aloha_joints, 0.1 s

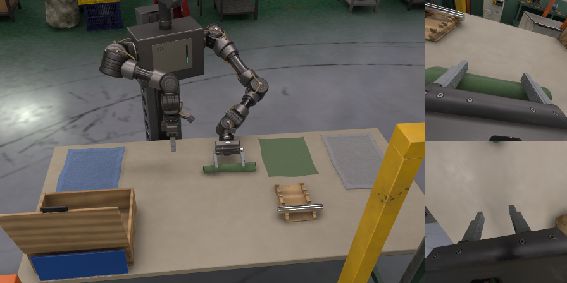R joints 114 18 -119 93 -68 12 93, 593 -188 117, 17 -6 -98, 92 -34 18, 51. L joints 62 18 -86 82 8 -44 -108, 741 19 40, 89 -33 -31, -34 -94 0, 109. Torso joints 641. Base. Camera 1904 -648 1259, -70 35 -63, 43 90 1
[1.083, 0.317, -1.504, 1.430, 0.139, -0.763, -1.881, 0.99, 1.997, 0.322, -2.079, 1.630, -1.191, 0.205, 1.626, 0.46, 0.641, 0.000, 0.000, 0.000]

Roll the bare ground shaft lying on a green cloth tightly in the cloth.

[1.090, 0.290, -1.494, 1.372, 0.099, -0.747, -1.871, 0.99, 1.996, 0.322, -2.080, 1.626, -1.191, 0.207, 1.623, 0.46, 0.641, 0.000, 0.000, 0.000]
